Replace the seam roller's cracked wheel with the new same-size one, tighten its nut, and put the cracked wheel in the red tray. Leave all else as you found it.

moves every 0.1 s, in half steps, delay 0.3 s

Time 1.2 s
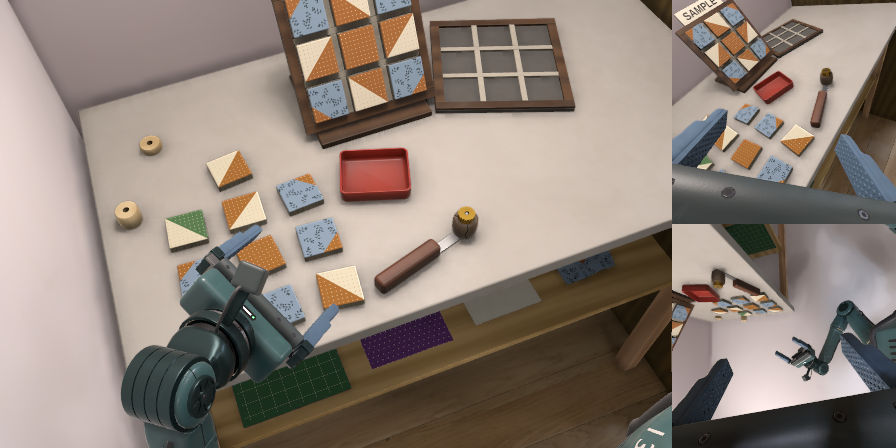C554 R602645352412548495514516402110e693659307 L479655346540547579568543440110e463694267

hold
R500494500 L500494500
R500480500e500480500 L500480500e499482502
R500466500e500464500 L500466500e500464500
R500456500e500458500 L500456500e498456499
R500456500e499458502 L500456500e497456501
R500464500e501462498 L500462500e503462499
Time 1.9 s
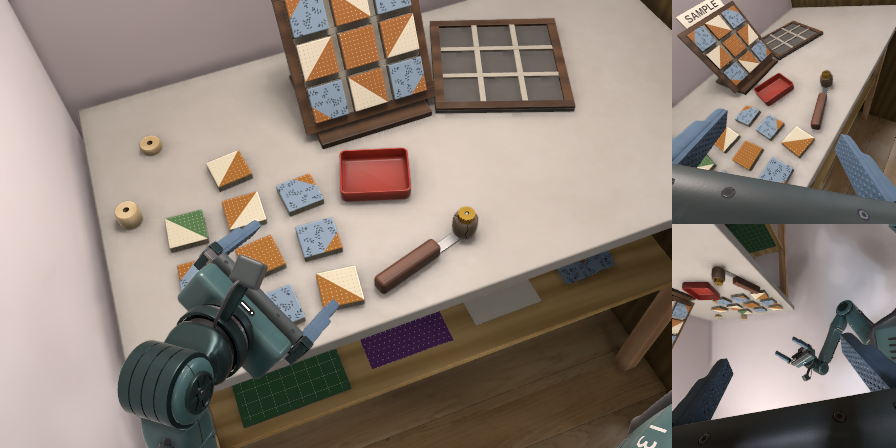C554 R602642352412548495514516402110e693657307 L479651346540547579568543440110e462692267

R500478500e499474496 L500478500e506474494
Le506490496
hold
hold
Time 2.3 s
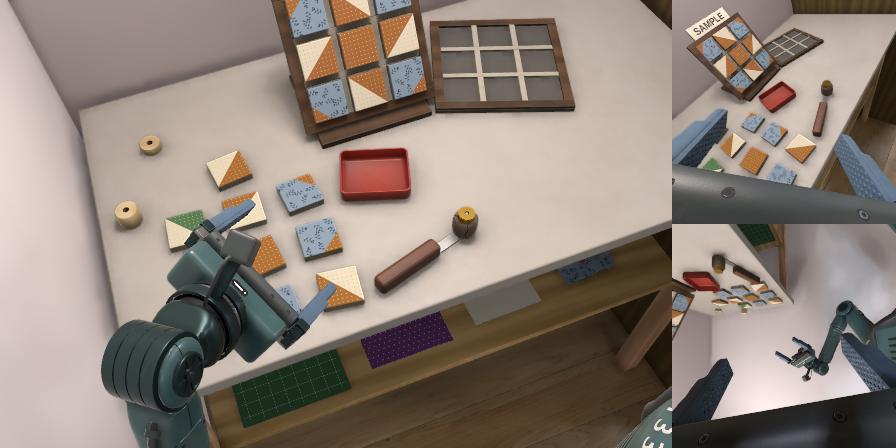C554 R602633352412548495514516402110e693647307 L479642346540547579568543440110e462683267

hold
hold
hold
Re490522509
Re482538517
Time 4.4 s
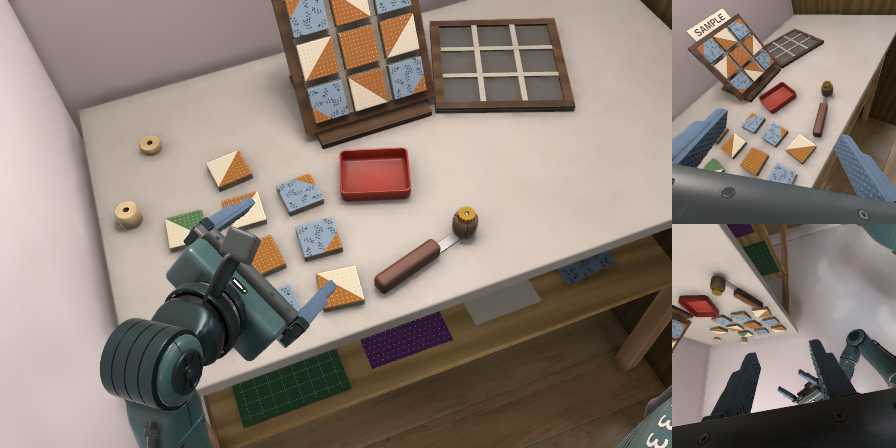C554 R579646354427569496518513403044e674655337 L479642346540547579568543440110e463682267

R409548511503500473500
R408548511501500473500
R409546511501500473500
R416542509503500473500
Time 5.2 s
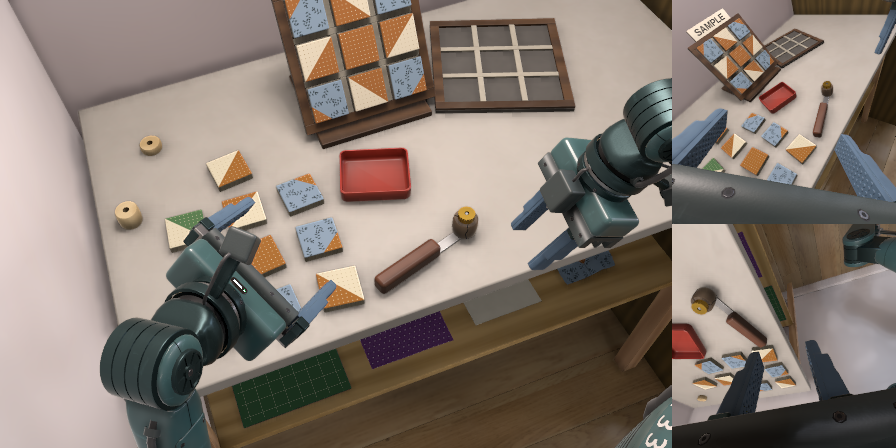C554 R542666358459591497524508403044e632654360 L479642346540547579568543440110e463682267

hold
hold
B502498498
B509492493
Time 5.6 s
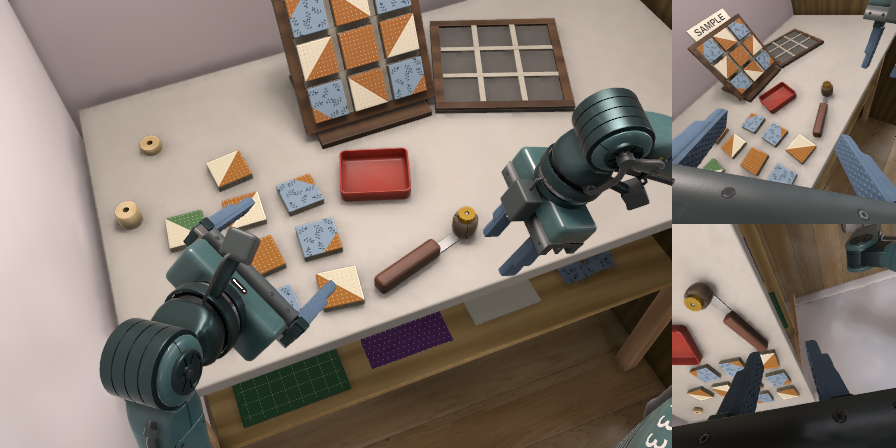C554 R537669359465594498523507403044e623653362 L479642346540547579568543440110e463682267

B519484486
R503502505 B527477480
B531472477
B532472477
B528475479
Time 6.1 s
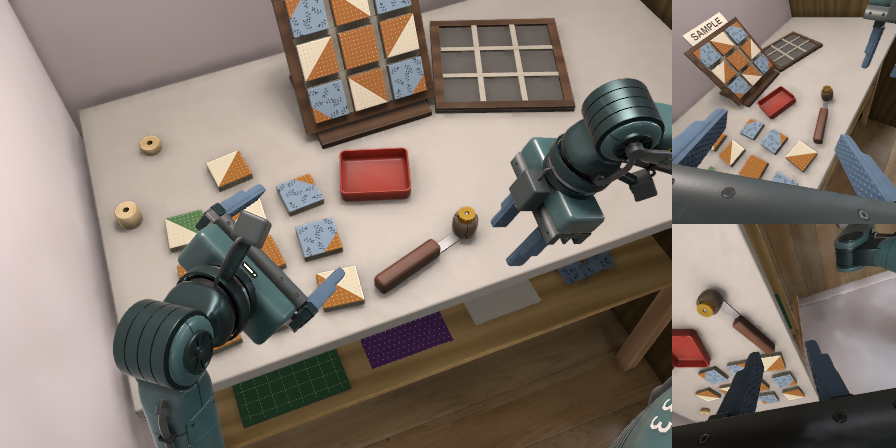C554 R542669366464593500520507402044e631653368 L484642355542547578566543438110e467682280

B520482484
B510491492
hold
hold
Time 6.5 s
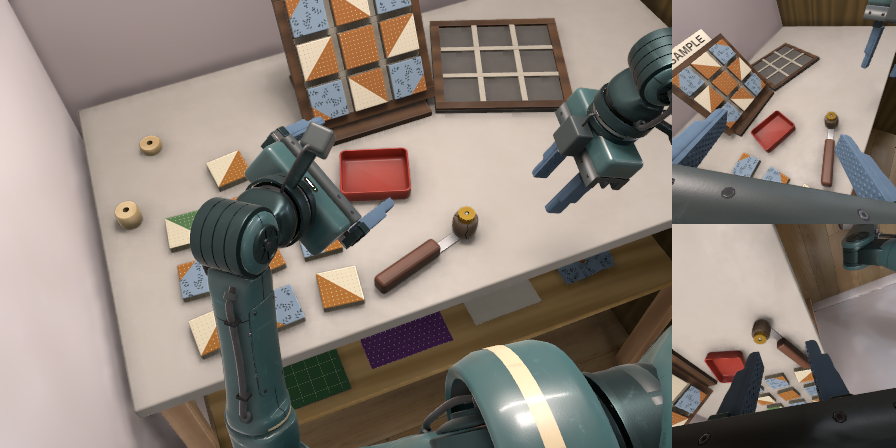C554 R556669383464593502514507401044e642653377 L497642376547547575562543434110e474682298

hold
hold
hold
hold
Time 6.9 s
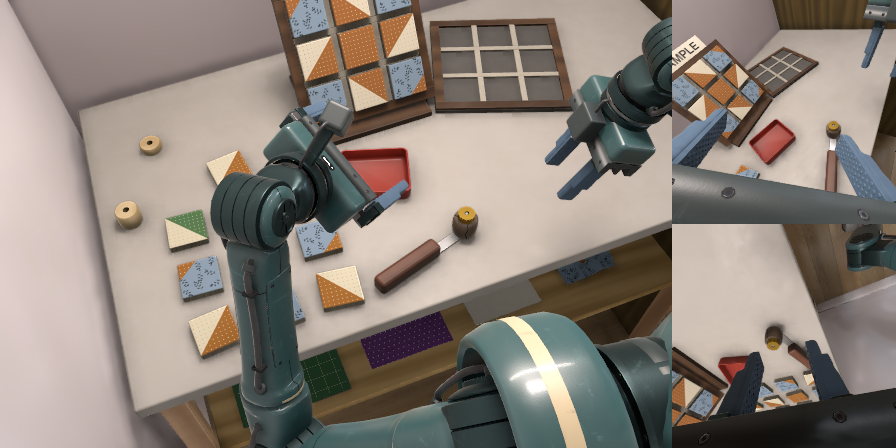C554 R559669386464593502513507401044e645653379 L500642379548547574561543433110e476682302

R493504503501500496500 L502516498496500499460
R485510505499500494500 L505536495490502498460
R472514506498500489500 L510560492482504496460
R463518508499500485500e450472513 L512580491476504497460
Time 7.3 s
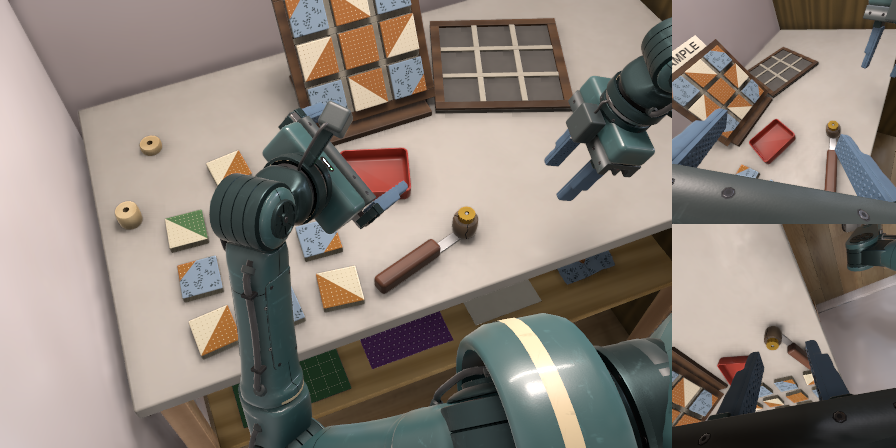C554 R559669386465594502513507401044e645653379 L500643379548547574561542433108e476682302

R455524510498500481500e443460516 L513592489474502496466
R448528513499500477500 L516598485473504494500
R445530514500498475500 L516602485471504493500
R445528514499498477500 L515600487470504495500
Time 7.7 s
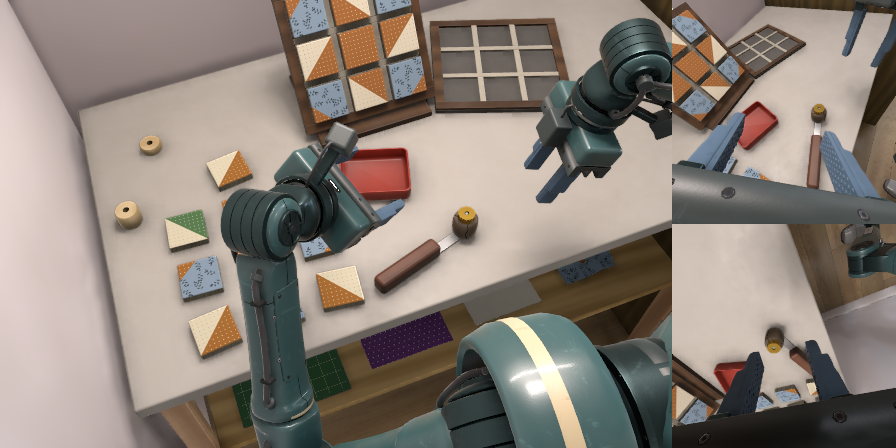C554 R551673388476597501514504401044e634647382 L503660377551557564561528426068e480686294

R454524512498500481500 L515594487472504496500
R463520508499500485500 L513582487476504497500
R474514506500500490500 L510560490482502498500
R483508504502500492500 L505538495488500497500
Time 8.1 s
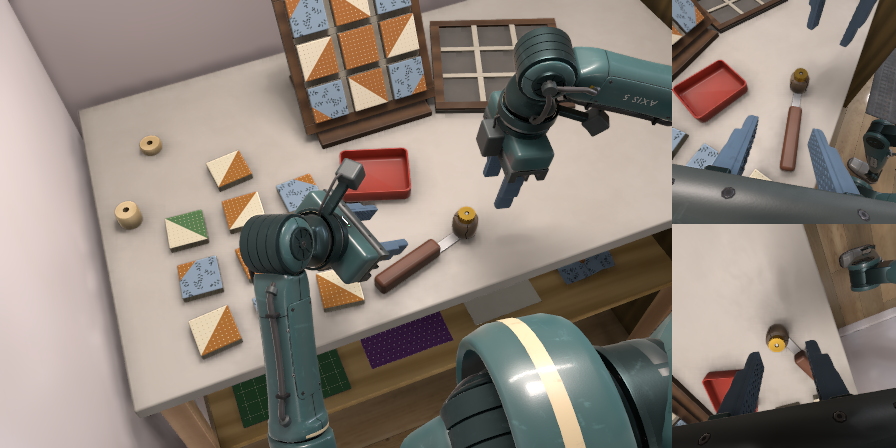C554 R539680391494600500515501401044e616642381 L507682374556567548559508420052e484689287

R491504502501500496500 L503518497
hold
R500500500
hold
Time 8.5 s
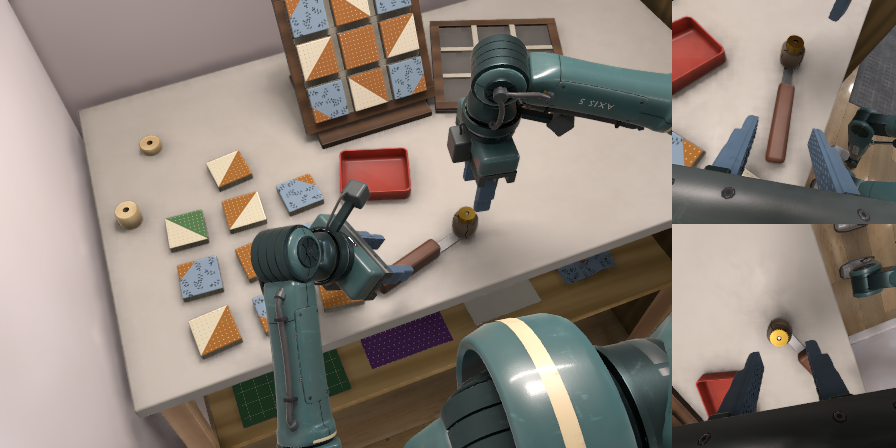C554 R535682392501600500515500401044e608640379 L508692373558570541558500419052e485690285

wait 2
R500506500500540500494e503492503 L508514508500500500492
R498512502500580500500 L515530514
R499514504500594500500 L517540516500498502500
R498514502500594502500 L517546514
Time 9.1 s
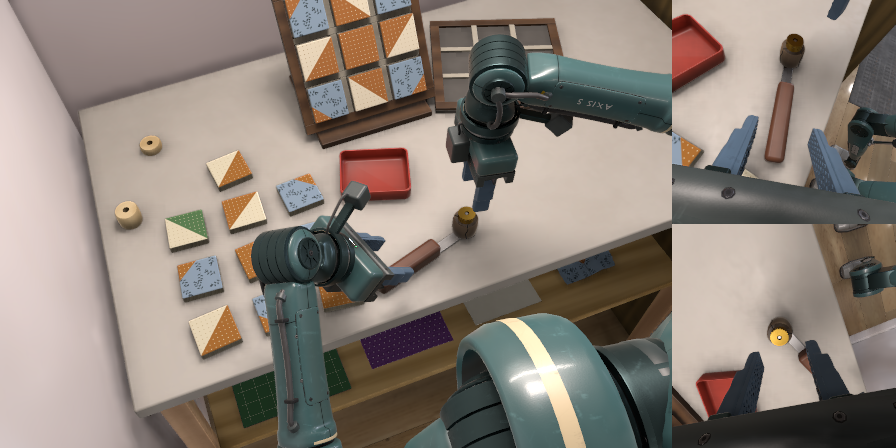C554 R535682392500600500515500401044e608640379 L508692373558570541558500419052e485690285

R500514502500594502500 L514542509
R500514502498594500500 L505530505500500500460
R500514502498594500500 L502516502500500500460
R497514503500594500500 L500506500500500500465
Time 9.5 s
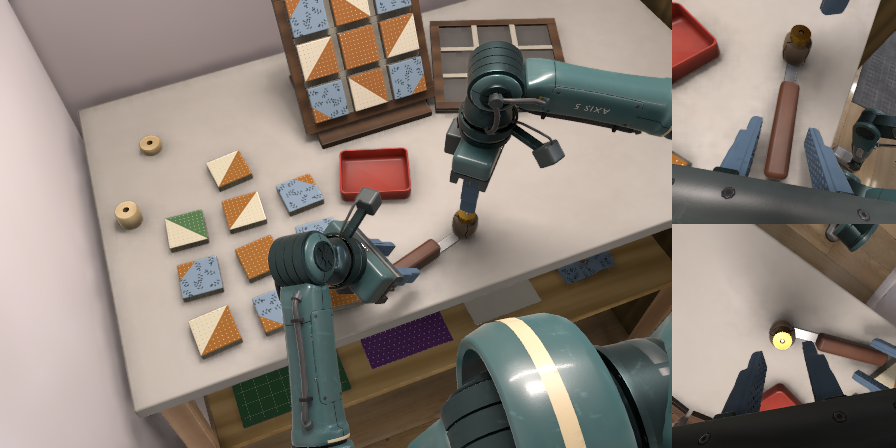C554 R535685392499600500443500418038e608642378 L512701376557571542559500419044e490692285

R498514502500594500500e497506497
R500514502500594500500e500506498
R501514504500594500500
R499514504498594500500
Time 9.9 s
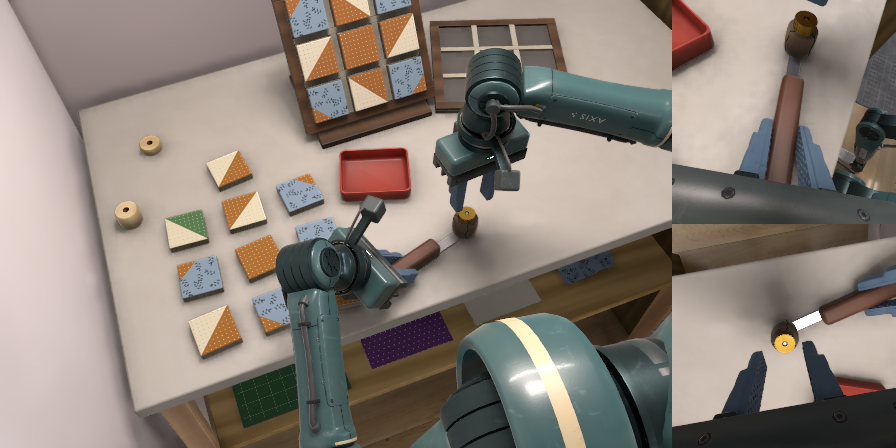C554 R535688393500600500403500476038e607645377 L513704377557571542559500419024e490692284

R498514502498594500500
R498512502500588500500
R500508500500554500500
R500502500
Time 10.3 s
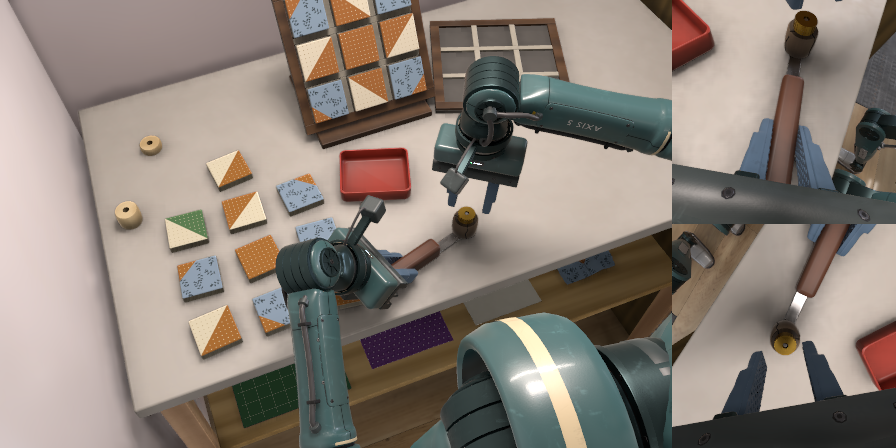C554 R534691394500600500407500538038e607647376 L513704377557571542559500419023e490692284

hold
hold
R500500500500500500500
R500500500500500500496
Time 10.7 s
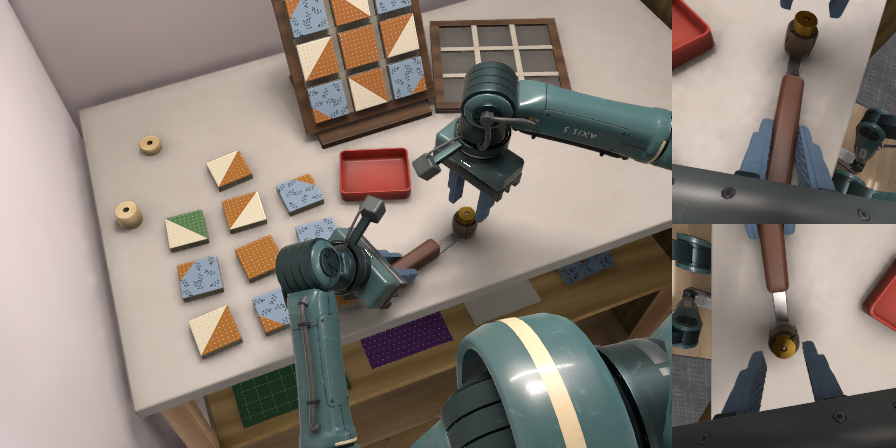C554 R534693394500600500431500573038e607650375 L513704377557571542559500419023e490692284

R498508500
R498518500
R500522500
R500520500
R500512500
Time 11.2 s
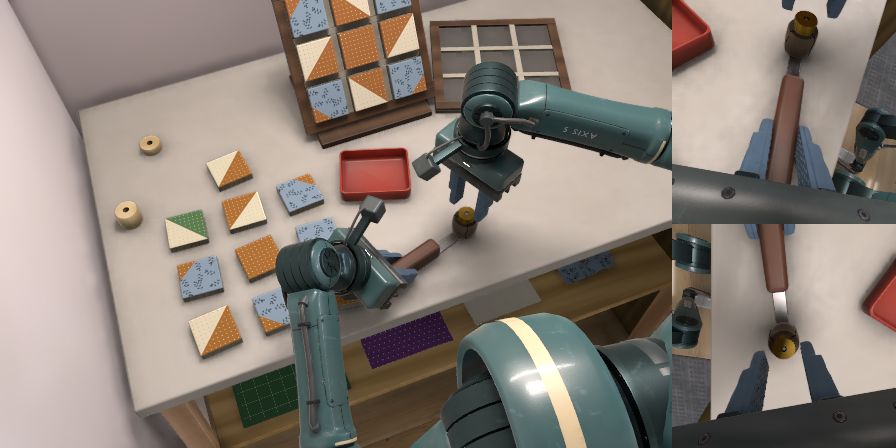C554 R534693394500600500431500572034e606650375 L513704377557571542559500419023e490692284

hold
hold
R500500502500500500466
hold
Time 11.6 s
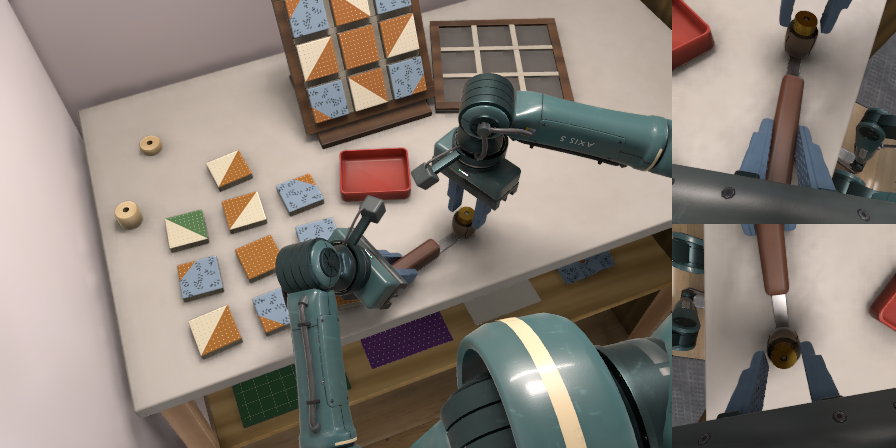C554 R534697394500600500431500572034e607652374 L513704377557571542559500419023e490692284

hold
hold
hold
hold
hold
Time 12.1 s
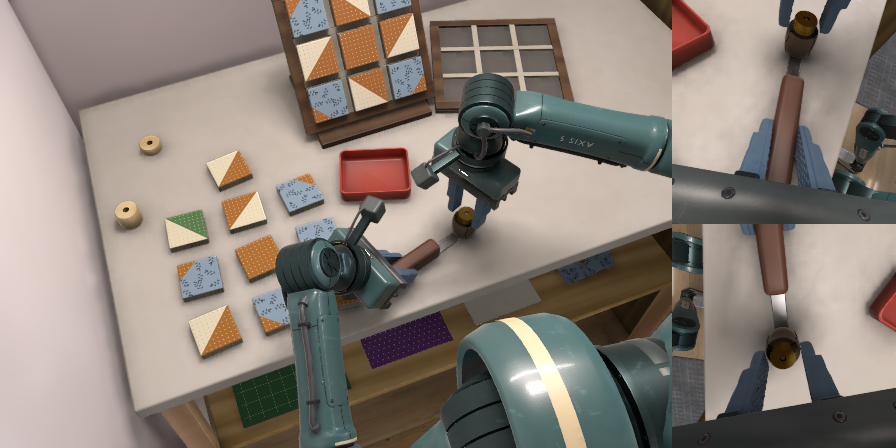C554 R534697394500600500431500572034e607651374 L513704377557571542559500419023e490692284

hold
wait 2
R500500500500454500500
R500500500500408500500
R500500498502392500500
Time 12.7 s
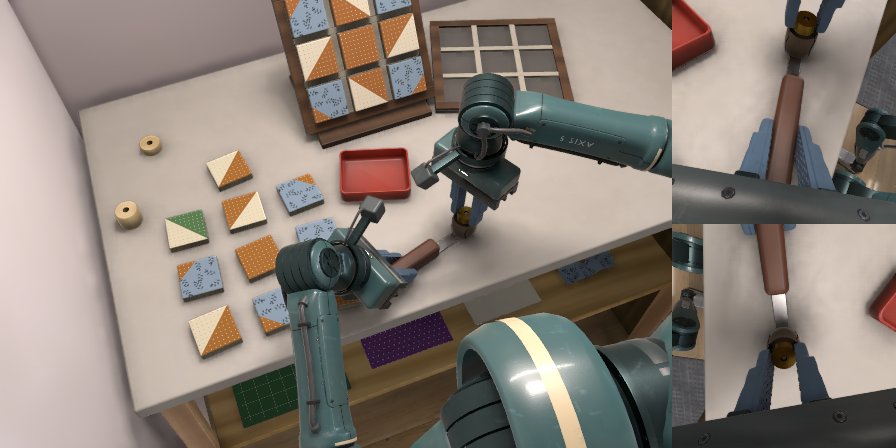C554 R534697394500600500431500572023e606651374 L512704377557571542559500419023e490692284

R500500498502390500500
R500500500500390500500
R498500500500390500500e499488504
R500500500502390500500
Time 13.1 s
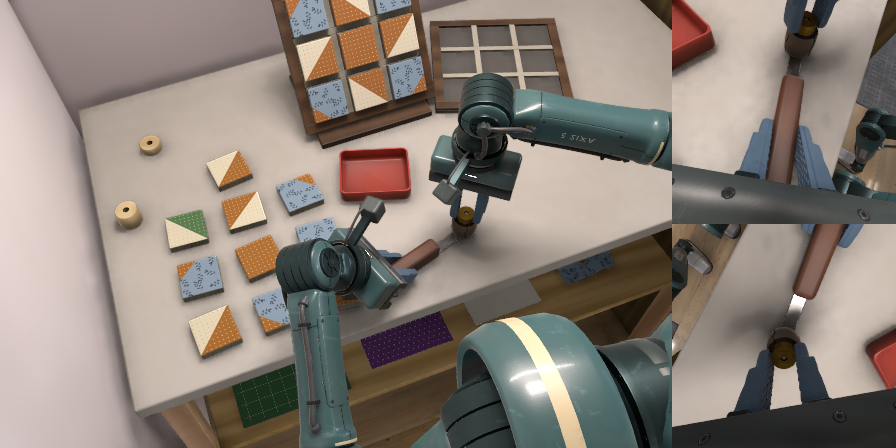C554 R534697394500600500401500515023e607648376 L513704377557571542559501419023e490692284

R500500500502390500500
R500500500502392500500
R500500500500392500500
R500500500500390500500
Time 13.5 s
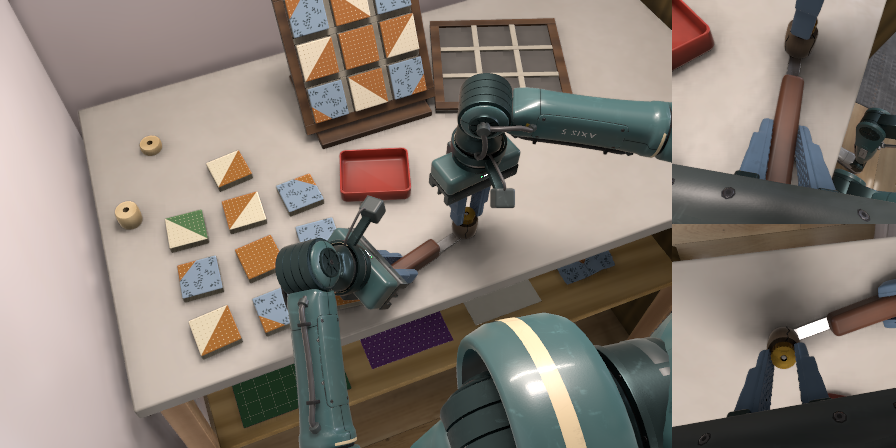C554 R534697394500600500417500444023e607645377 L513704377557571542559500419023e490692284

R500500500500390502500 L500500500
R500500500500392502500e503496503
R500500500502392502500
R500500500502390500500
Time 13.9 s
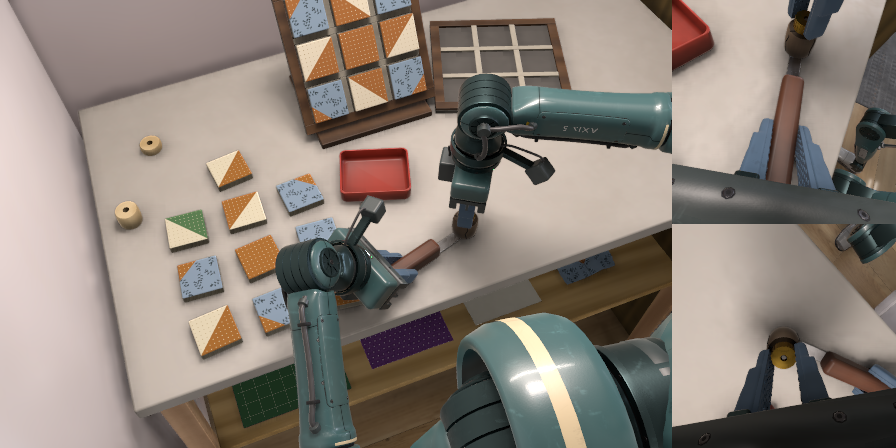C554 R534697394501600500486500401023e608642378 L513704377557571542559500419023e490692284

R500500500500390500500
R500500500500392500500
R500500500502392500500
R500500500500390502500
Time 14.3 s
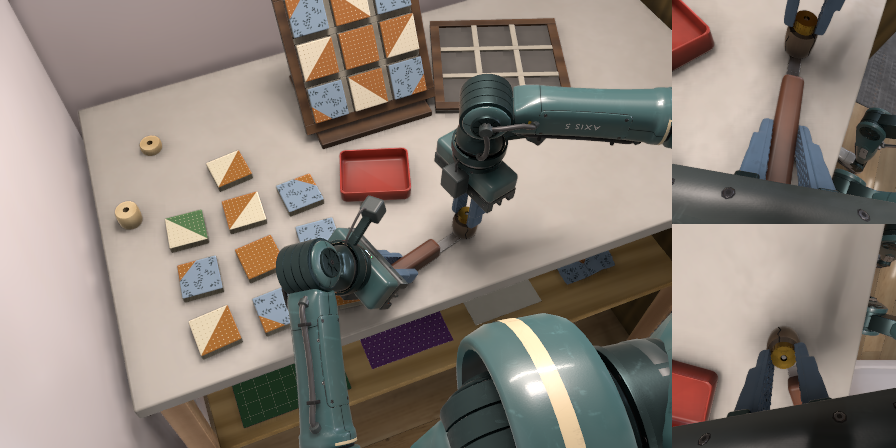C554 R534697394500600500564500423023e608640379 L513704377557571542559501419023e490692284

R500500500500390500500
R498502500502390500500
R498502500502392502500
R498502500500390502500e502498500
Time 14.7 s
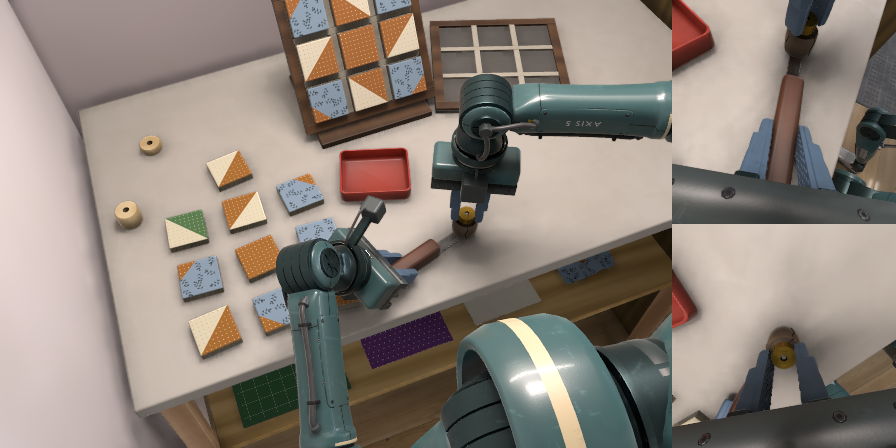C554 R534697394500600500600500495023e608638379 L513704377557571542559500419023e490692284

R498502500500398502510
R498502500500438502500
R500500500500478502500
hold
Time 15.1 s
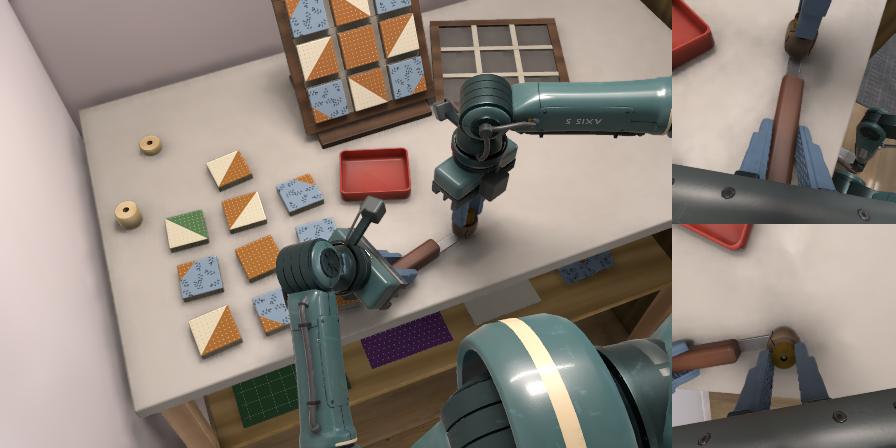C554 R534697394500600500570500571023e608636380 L513704377557571542559500419023e490692284

R500500500500508500500
R500500500500548500500
R500500500500588500500
R500500500500606500500
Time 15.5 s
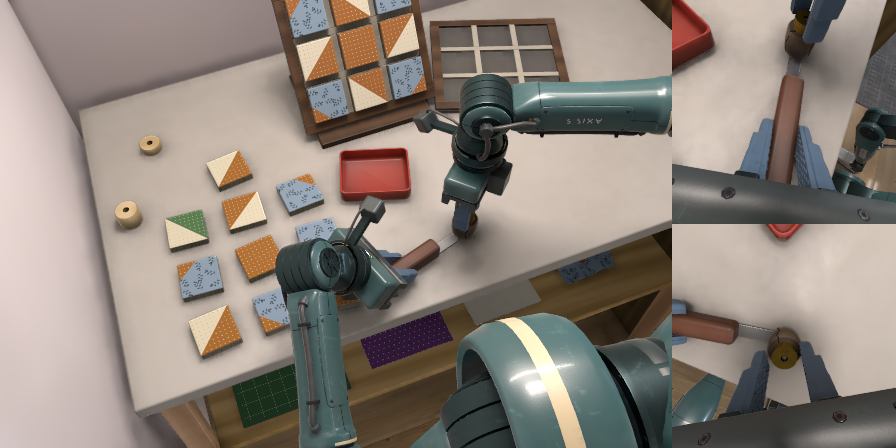C554 R534697394500600500548500588033e608636380 L513704377557571542559500419023e490692284

R500500500498610500500e497514497
R500500500498610500500
R500500500500610500500
R500500500500608500500
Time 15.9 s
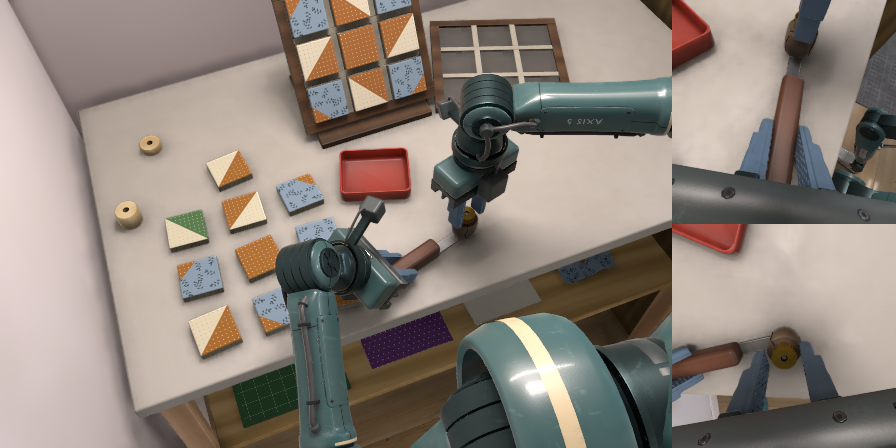C554 R534697394500600500587500550033e608636380 L513704377557571542559500419023e490692284

R500500500500608500500
R500500502500610500500
R500500500500610500500
R500500500498608500500
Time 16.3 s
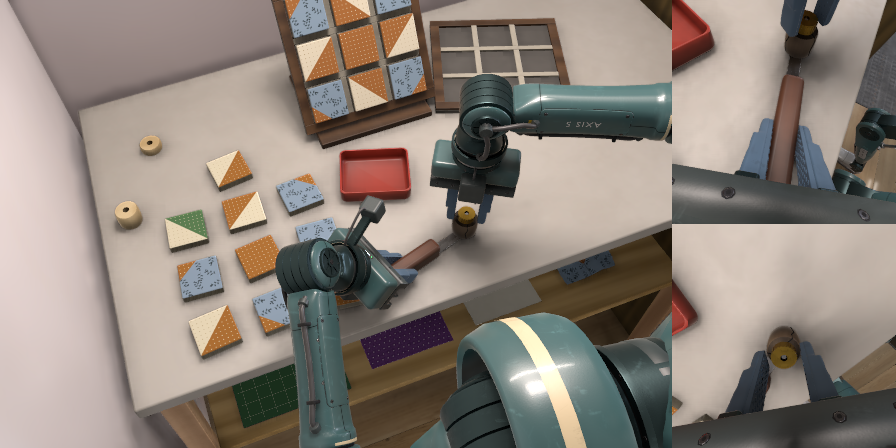C554 R534697394500600500595500469033e608639379 L513704377557571542559500419023e490692284

R500500500498608500500e499514496
R500500500500610500500
R500500500500610500500
R500500500500608500500
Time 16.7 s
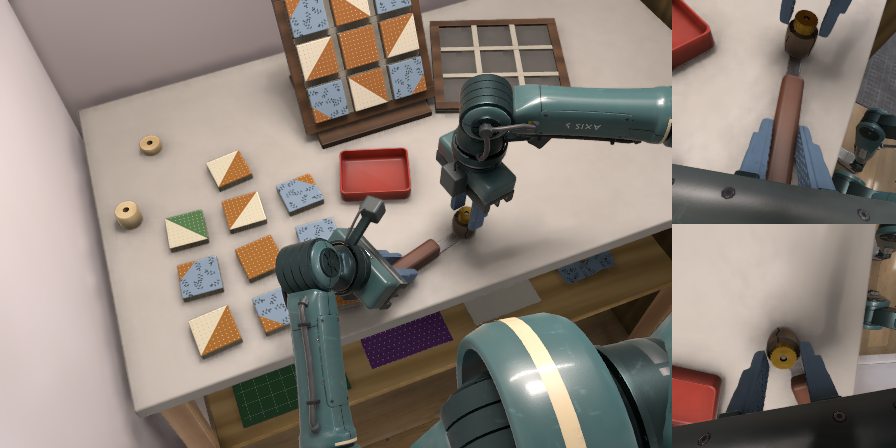C554 R534697394500600500530500405033e608641378 L513704377557571542559500419023e490692284

R500500500500608500500
R500500500500610500500e497518493
R500500500498610500500
R500500500498610500500
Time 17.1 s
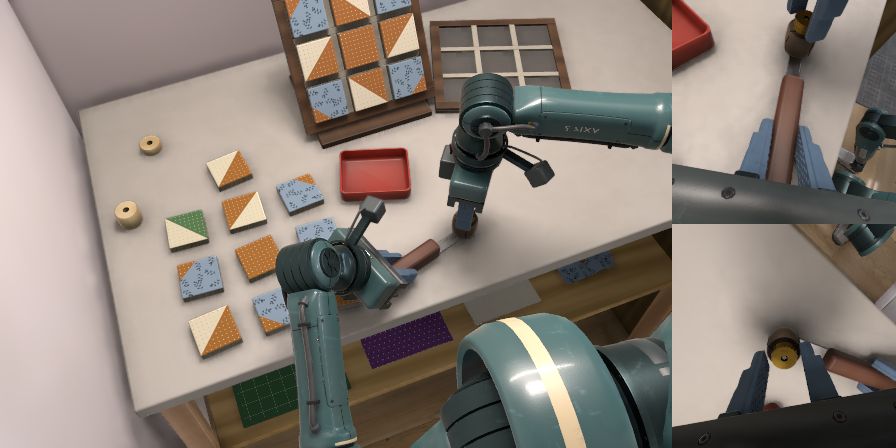C554 R534697394500600500459500409033e608643378 L513704377557571542559500419023e490692284

R500500502500608500500
R500502500500608500500
R500500500500610500500
R500500500500610500500
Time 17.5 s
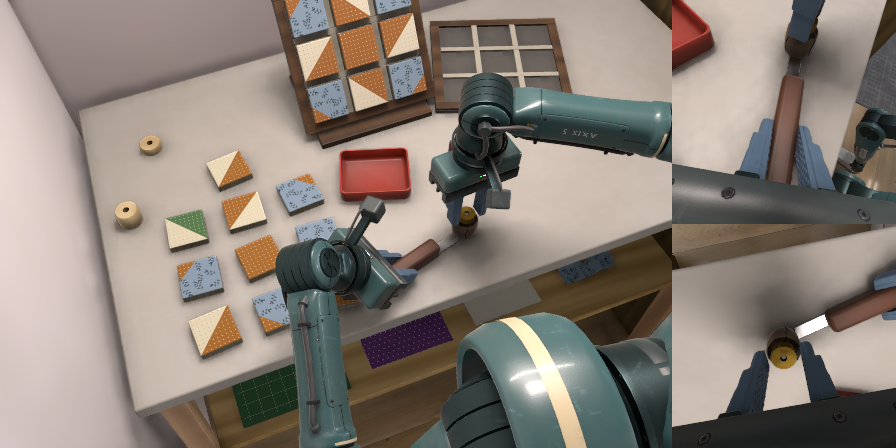C554 R534697394500600500402500480033e607647376 L513704377557571542559500419023e490692284

R500500500498608500500e494520488
R500500500498608500500
R500500500500602500500
R500500500500564500500
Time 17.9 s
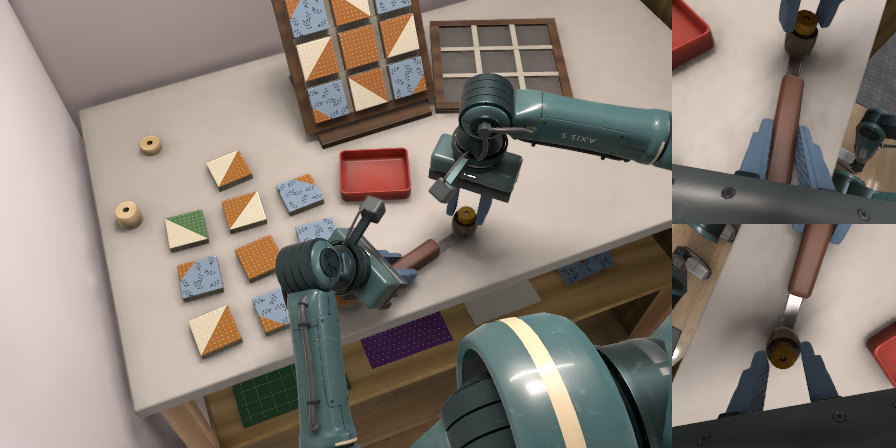C554 R534697394500600500420500559033e607651374 L513704377557571542559500419023e490692284

hold
hold
R500500500500500500467
hold
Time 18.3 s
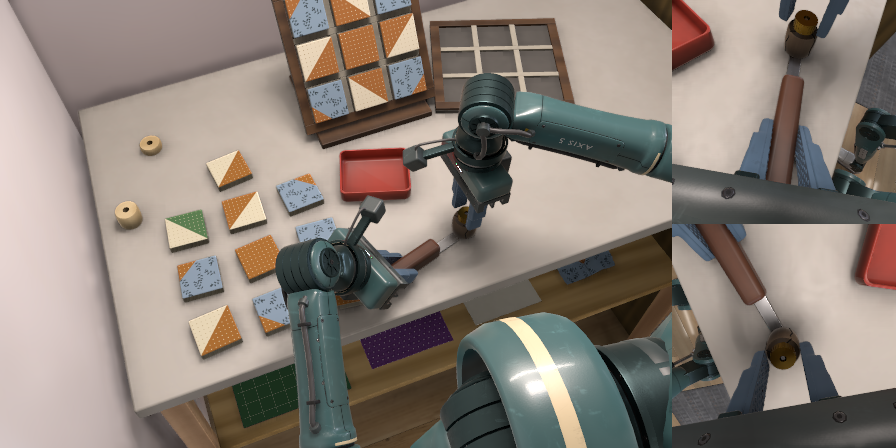C554 R534697394500600500465500594033e606653373 L513704377557571542559500419023e490692284

hold
hold
hold
hold
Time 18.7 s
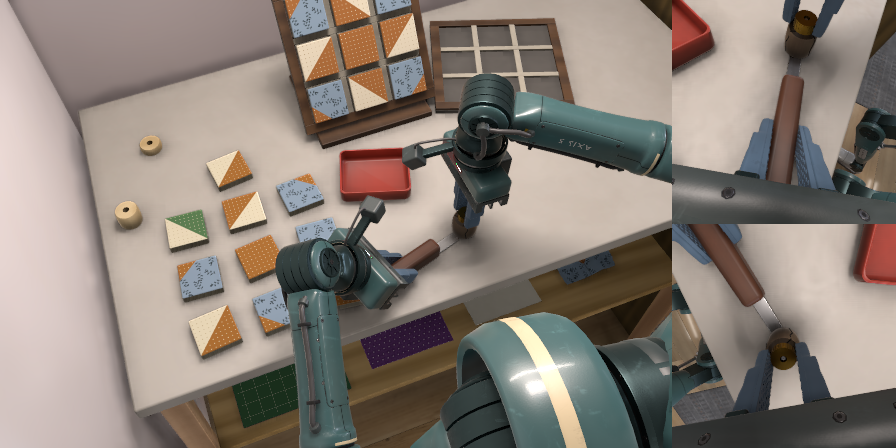C554 R534697393500600500467500594023e606653373 L513704377557571542559500419023e490692284

R502500500500454500500
R500500500500406500500
R500500502502392500500
R500500500502392500500
R500500500502390500500
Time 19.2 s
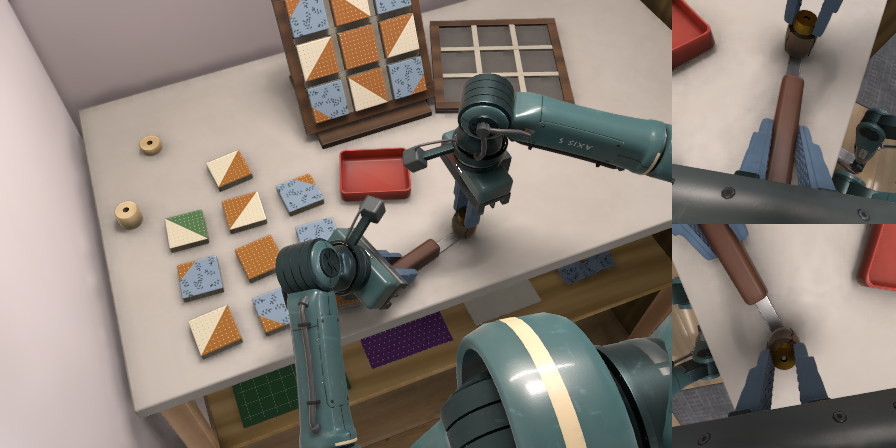C554 R534697393500600500453500589022e606652374 L513704377557571542559500419023e490692284

R500500500502390500500e503492505
R500500500502392500500
R500500500502390500500
R500500500502390500500
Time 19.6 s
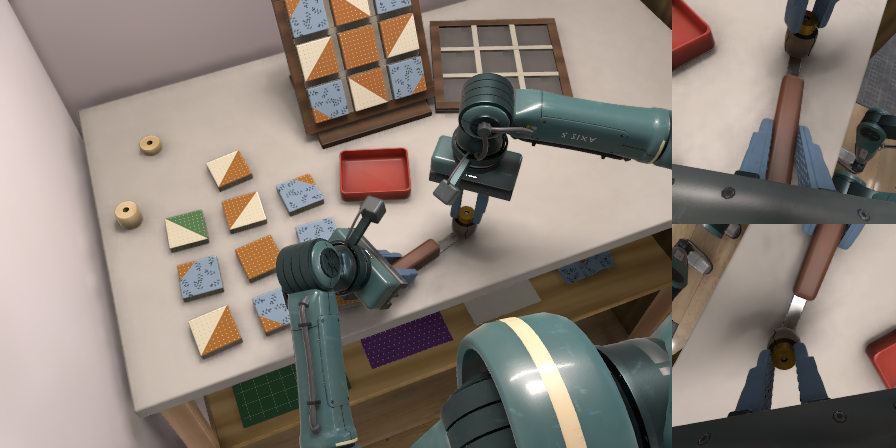C554 R534697394500600500403500525022e607648376 L513704377557571542559500419023e490692284

R500500500500392500500
R498500500500390500500
R498500500502390502500
R498500500500392502500
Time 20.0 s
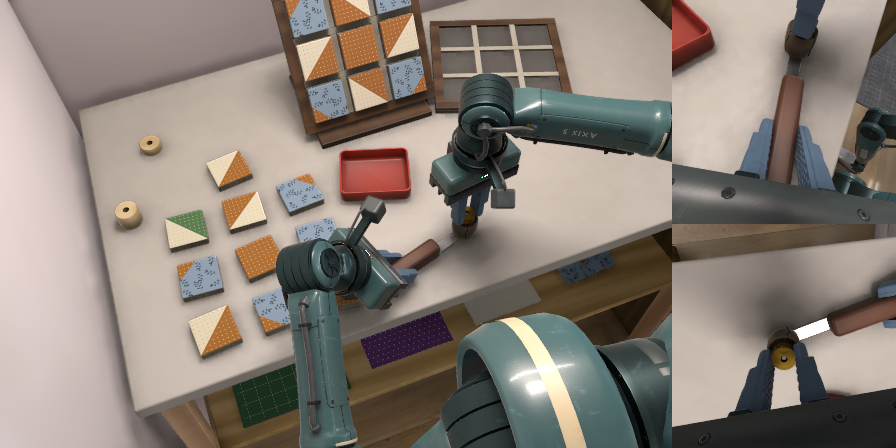C554 R534697394500600500417500445022e608645377 L513704377557571542559501419023e490692284

R500500500500390502500
R500500500500390502500
R500500500500392500500e498494502
R500500500500392500500
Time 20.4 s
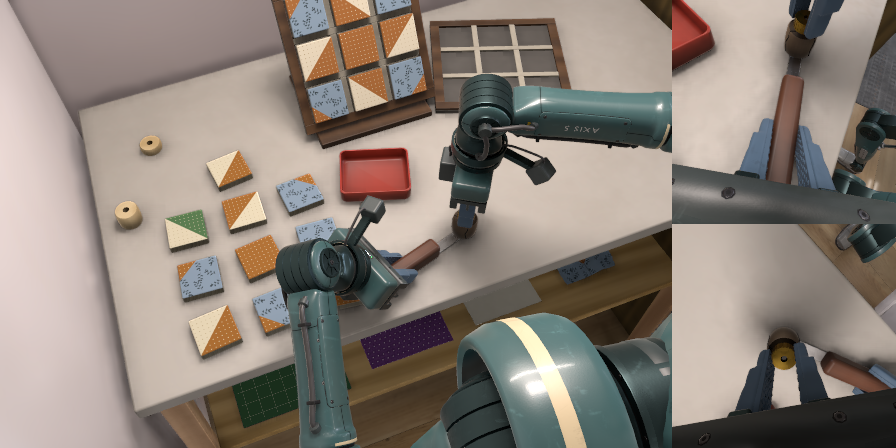C554 R534697394500600500495500400022e608641378 L513704377557571542559500419023e490692284

R500500500500390500500
R500500500500390500500
R498500500500390500500
R498500498500392500500
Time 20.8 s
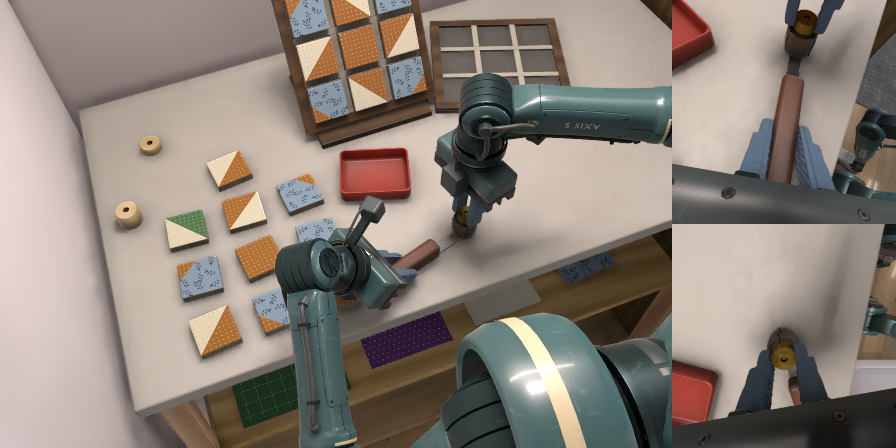C554 R534697394500600500571500430022e608639379 L513704377557571542559500419023e490692284

R500500498500392500500
R500500500500390502500
R500500500500390502500
R498500500502390500500
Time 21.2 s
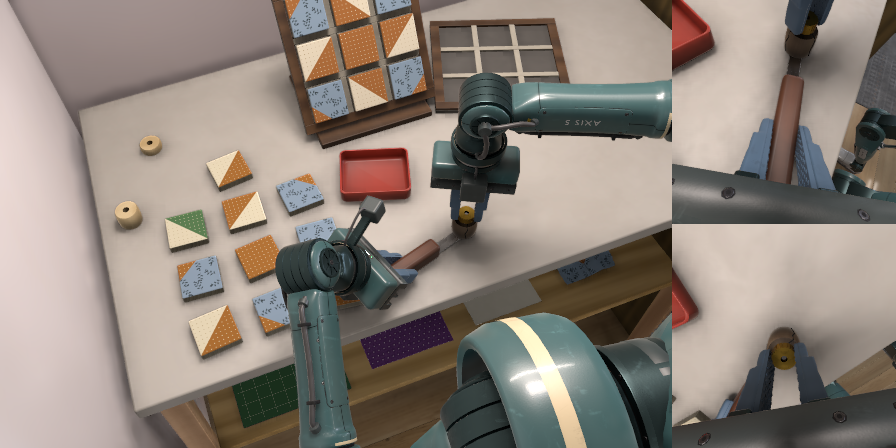C554 R534697394500600500600500506022e608637379 L513704376557571542559500419023e490692284

R498500500502398500510e498502500
R500500500500438502500
R500500500500478500500
hold
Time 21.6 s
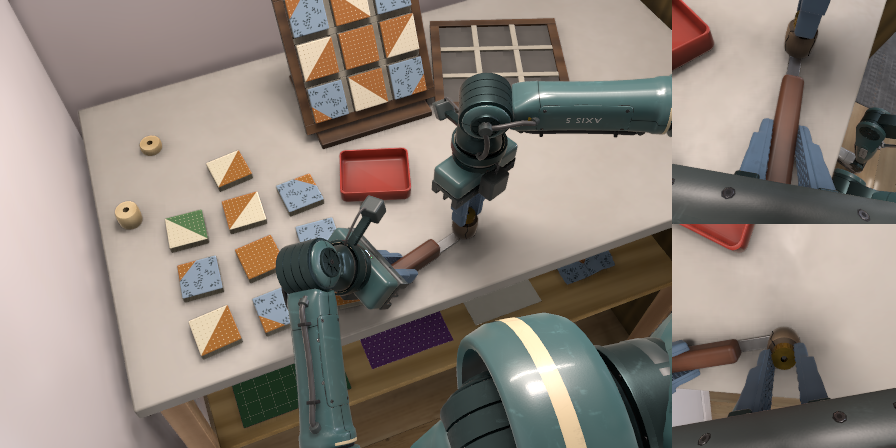C554 R534697394500600500563500578022e608636380 L513704377557571542559500419023e490692284

R500500500500508500500
R502500500500548500500
R500500500500590500500
R500500500500606500500
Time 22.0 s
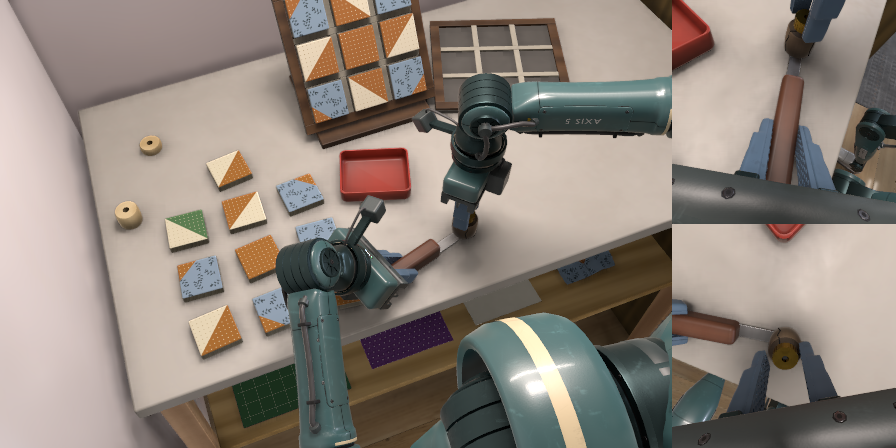C554 R534697394500600500547500588032e608636380 L513704377557571542559500419023e490692284

R500500500500608500500
R500500500500610500500
R500500500500610500500
R500500500500608500500
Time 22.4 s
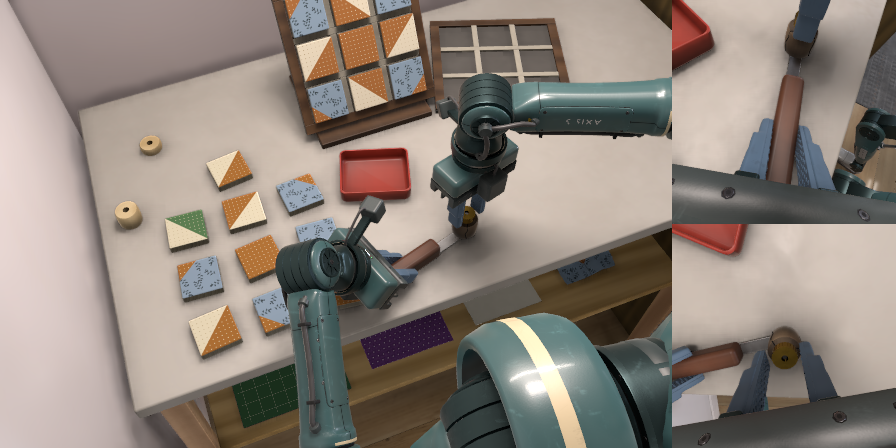C554 R534697394500600500592500540032e608637379 L513704377557571542559500419023e490692284

R500500500500608500500
R500500500498610502500
R500500500498610502500e503518497
R500500500500610500500
